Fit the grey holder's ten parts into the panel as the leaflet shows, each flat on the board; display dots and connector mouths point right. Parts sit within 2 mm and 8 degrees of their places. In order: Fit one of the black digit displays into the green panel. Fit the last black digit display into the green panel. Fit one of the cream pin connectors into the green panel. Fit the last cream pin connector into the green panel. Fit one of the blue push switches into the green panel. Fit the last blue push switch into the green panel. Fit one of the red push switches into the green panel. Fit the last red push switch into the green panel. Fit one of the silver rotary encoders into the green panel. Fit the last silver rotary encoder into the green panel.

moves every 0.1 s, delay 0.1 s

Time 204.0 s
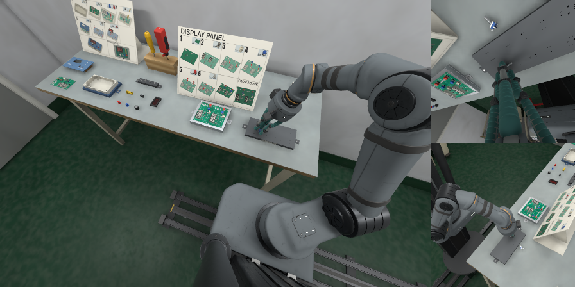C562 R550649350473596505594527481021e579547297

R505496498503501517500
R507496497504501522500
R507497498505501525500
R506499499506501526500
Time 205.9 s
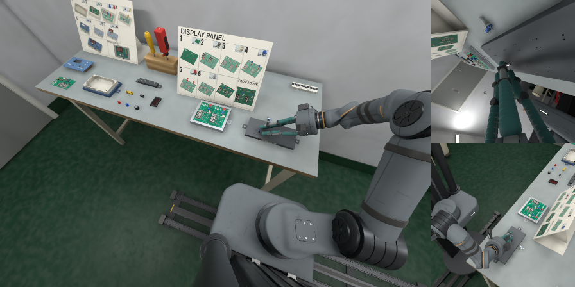C562 R553649350422558521556581485023e600560298

R496503501
R497502501
hold
hold
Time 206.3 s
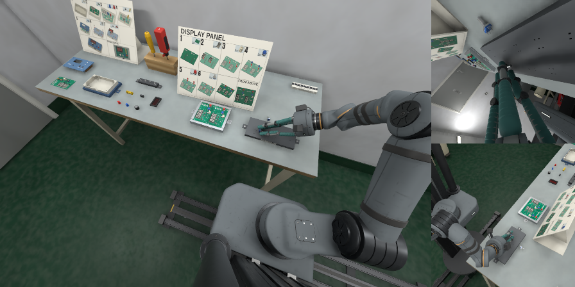C562 R552650350422558522556581484023e600561298

R499500500500500500489
hold
hold
hold
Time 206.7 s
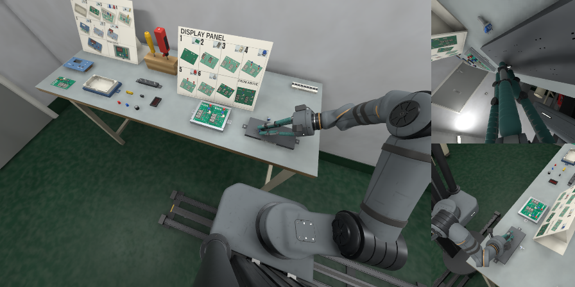C562 R551650350422558522556581484016e600561298

hold
hold
hold
R500500500500500500506
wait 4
R500499500
R500497500
R500495500
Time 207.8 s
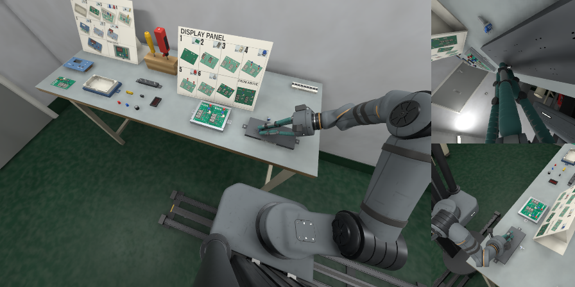C562 R551649350422558522556581484016e599560298

R500493500
R499493500500500499500
R498494500499500495500
R493494500494501484500
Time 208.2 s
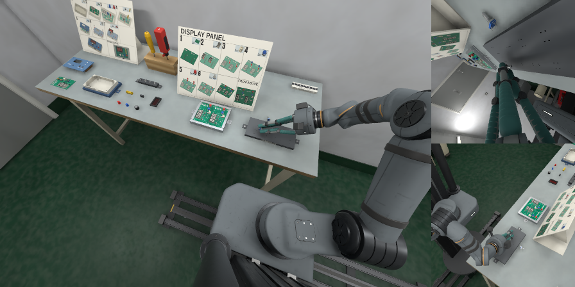C562 R551647350424561522559579483016e598557296

R489492500491502473500e464463488
R488493501490502467500e458462493
R488495503491503467500e457471502
R487497504491503468500e457482510
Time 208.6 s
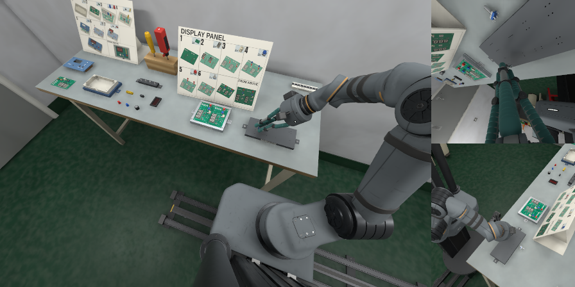C562 R546644350457590513585544472016e582543293

R486499502491503467500
R486500502491504464500
R485502504492504460500
R484505505492504457500
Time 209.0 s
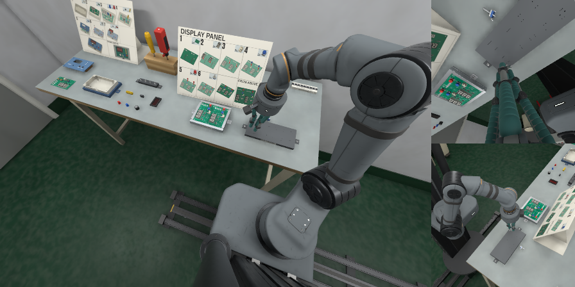C562 R540644351508600500593492464016e559543305

R484507504492504457500
R485510503494503462500
R489512502496502472500
R495511500499501486500
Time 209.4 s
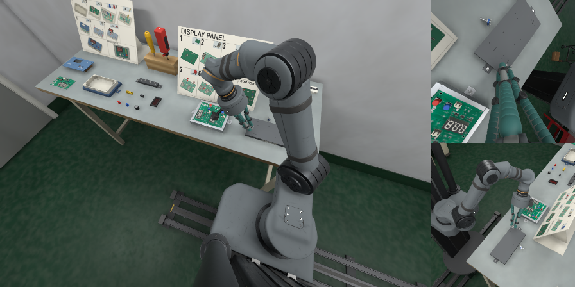C562 R534647352558581488573443464016e526556324

R499509499500500496500
R500505499
R499503500
hold
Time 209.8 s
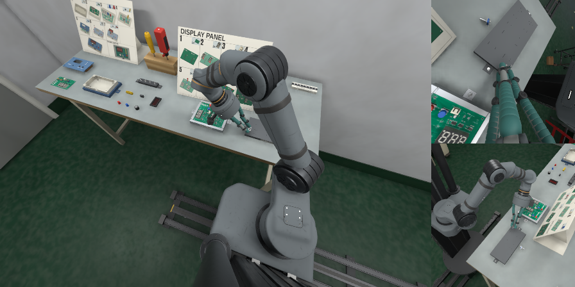C562 R533650352560579488571440464016e522558325

hold
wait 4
R501501500
R501502500
R501503500
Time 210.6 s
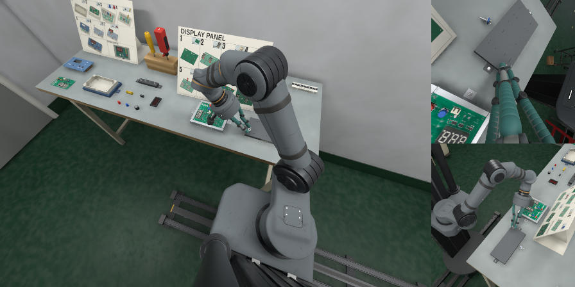C562 R534651352560579488571440464016e522558326

R500503500
hold
R500501500
R500501500
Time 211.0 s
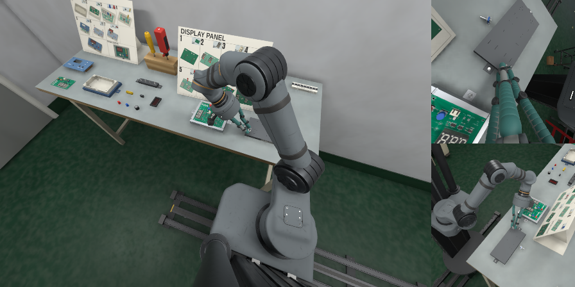C562 R534651352560579488571440464016e522559326

R500502500
hold
R500501500
R500500500
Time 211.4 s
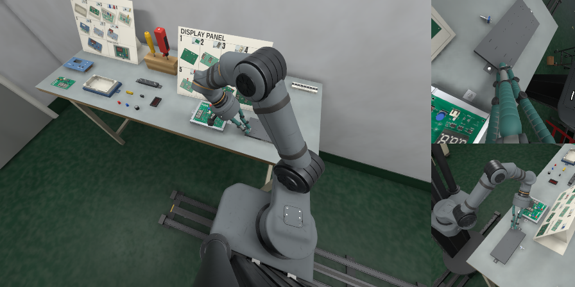C562 R534652352560579488571440464016e522559326

hold
hold
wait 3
R500500500500500499509
hold
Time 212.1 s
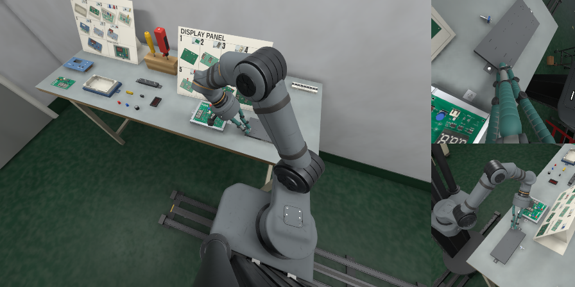C562 R534652352561579488571440464016e521559326

R500500500500500500510
R500500500500500500505
hold
hold
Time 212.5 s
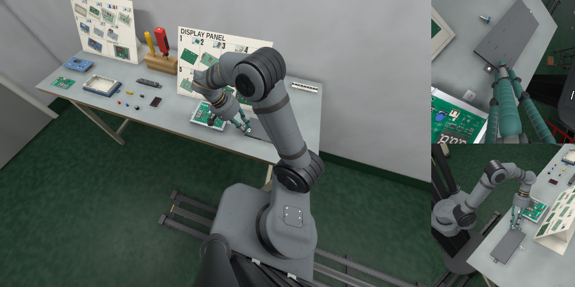C562 R534652352561578488571439464026e521559326

hold
hold
hold
hold
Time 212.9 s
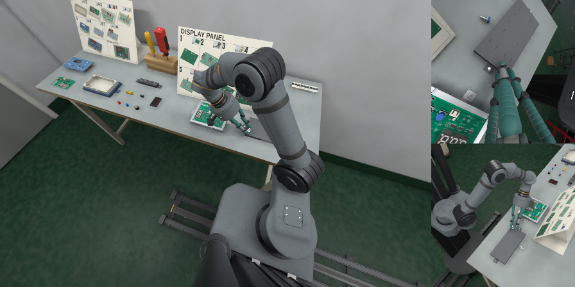C562 R534652352561578488571439464021e521559326

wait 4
R499498500
R497496501
R495493501
R494490501
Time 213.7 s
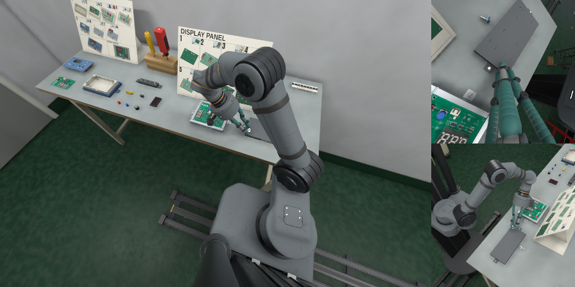C562 R533651352561578488571440464021e521559326

R494486501
R495484501
R498487500500500501500
R501491500501499504500
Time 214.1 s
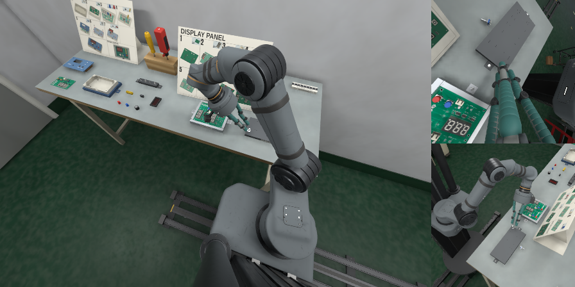C562 R531645353561579489571440464021e521556324

R506488499503493514500
R511482497506487525500
R514481495508484530500
R513485496509484530500
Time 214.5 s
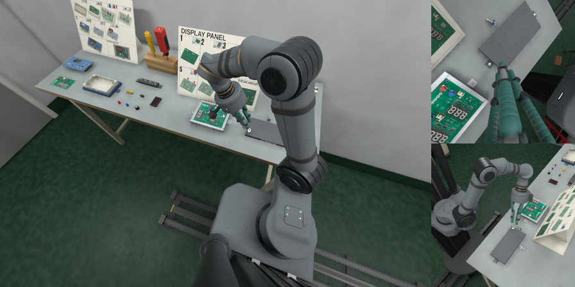C562 R534639352539592501588463471021e545543308

R509493498508487523500
R506498499505491515500
R503503499502496508500
R501505500501499503500
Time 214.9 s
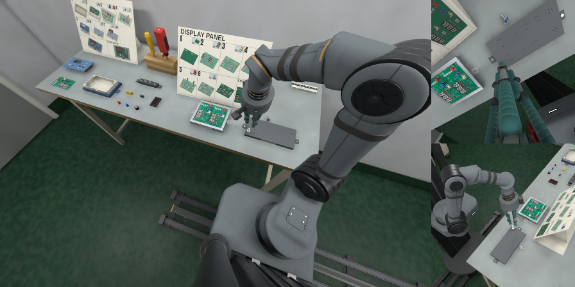C562 R537636351509598516599494486021e562539295

R501504500
R500502500
hold
hold
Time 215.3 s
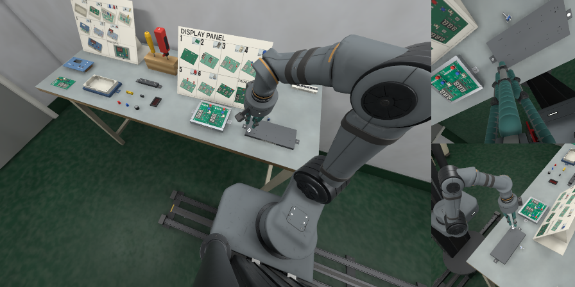C562 R538638351507598516599495486021e562539295

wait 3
R499503498
R498507496
R498514495499499500500
R498519497499499501500
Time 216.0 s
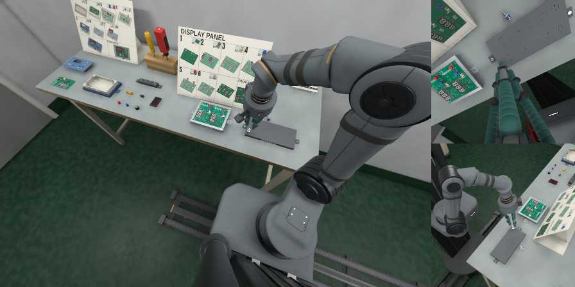C562 R537640350507598516599495486021e562539296

R500518499
R501514501
R500508501
R500504501
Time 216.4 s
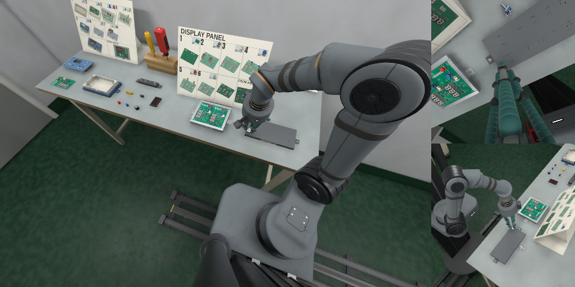C562 R537647349507599515599495487021e560540299

hold
hold
R500500500501500500479
hold
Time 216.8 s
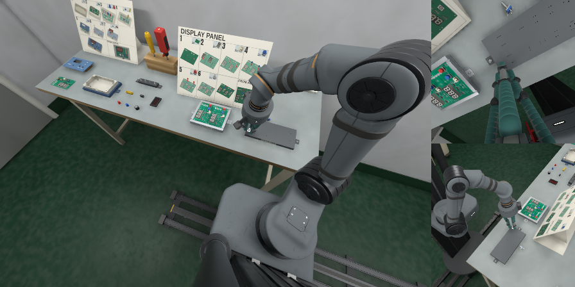C562 R537648350506599516599496487021e560540299

hold
hold
hold
hold
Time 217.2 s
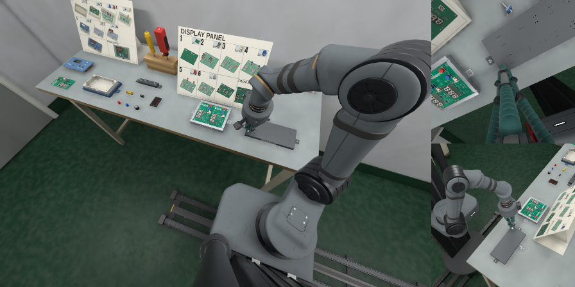C562 R537648350507598516599496487005e560540299

hold
hold
hold
hold
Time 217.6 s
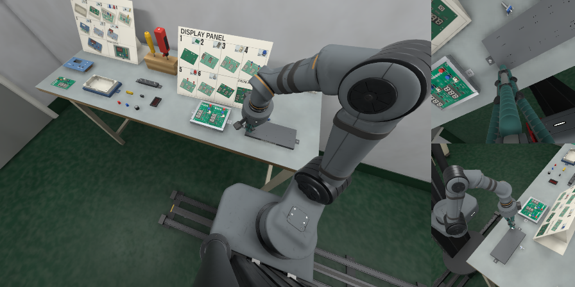C562 R537648350507598516599496487004e560540299

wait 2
R500498500
R500496500
R500493500
R499490500500499500500
R494483502505495501500
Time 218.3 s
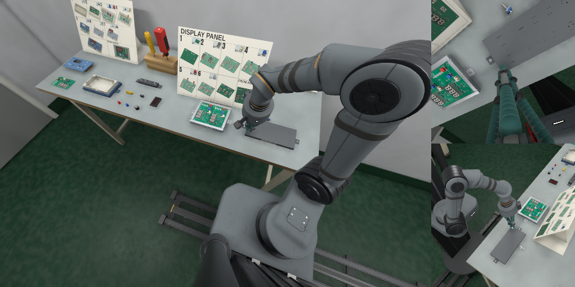C562 R537645350506598516599496487004e561540297

R489477504510490503500
R481476506517480503500
R473479510520470501500
R464484514517464496500
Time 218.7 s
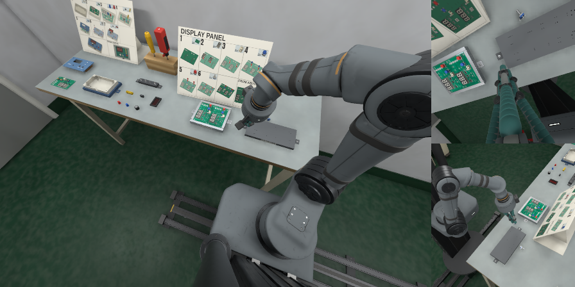C562 R531636352498593536600499510004e567538287

R458489517512460491500
R454494519509459487500
R455498519506460486500
R459502519502463485500
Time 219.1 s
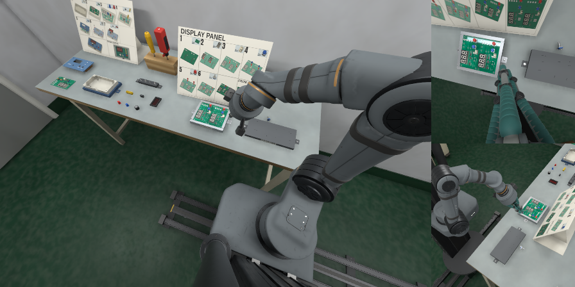C562 R512632360486588545575480563004e559539293

R463505518497466485500
R468508517491471485500
R473511515484475485500
R476513513480478485500
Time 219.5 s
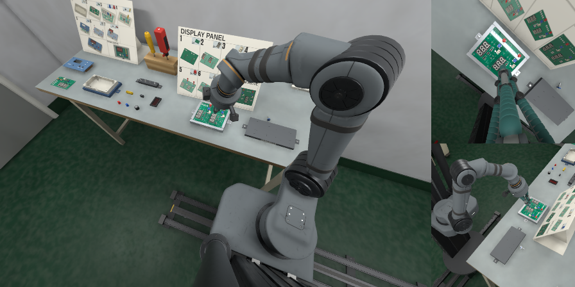C562 R497635367488595528532477592004e541544310

R479516511481484489500
R485518508485490492500
R492516504492495495500
R497513502
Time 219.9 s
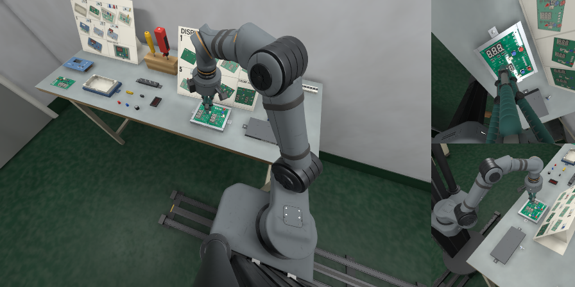C562 R489641371499600500509500600004e524555326

R500507501
R501503500
hold
hold
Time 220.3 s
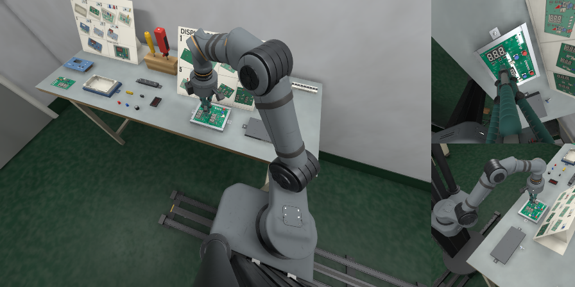C562 R488644371500600500509500600004e524556327

R500500500
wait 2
R500502500
R500503500
R499504500
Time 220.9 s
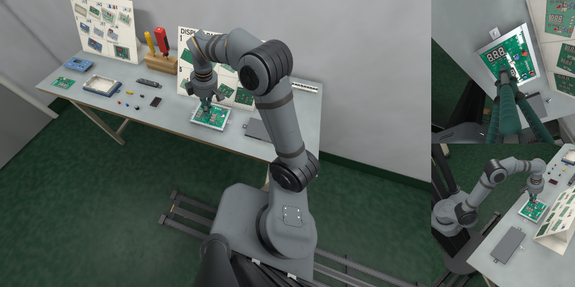C562 R488645371500600500509500600004e524556327

R499505500
R500504500
R500503500
R500502500
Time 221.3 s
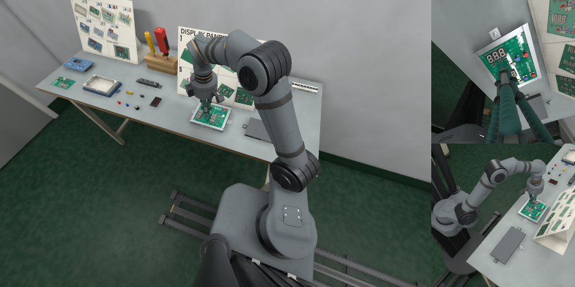C562 R488647371500600500509500600004e523557327

hold
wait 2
R500501500
hold
R500501500
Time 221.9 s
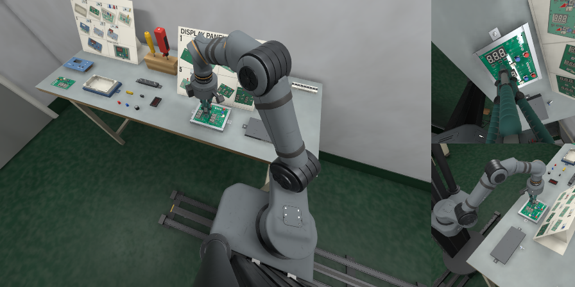C562 R488647371500600500509500600004e523557328

R500501501
hold
R500501500500500500510
R500501500500500500508
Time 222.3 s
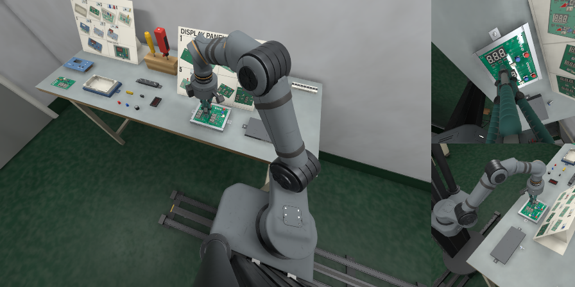C562 R488648372500600500509500600007e523557328

R500501500
hold
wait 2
R500498500
R500497500
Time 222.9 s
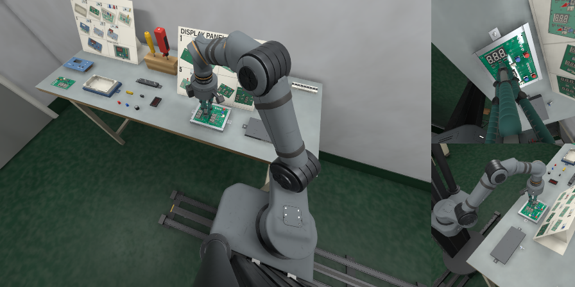C562 R488648371500600500509500600014e523557328

R500494500
R500492500
R500491500501500500500
R503491500503500501500
